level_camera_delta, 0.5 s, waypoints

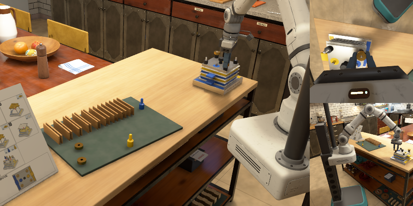R 362 637 1584, 0 100 -1, -40 -1 -91, 27. Base. Camera 775, 3 48 88, 100 -5 0

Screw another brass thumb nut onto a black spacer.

R500492498500502500515 B500500500
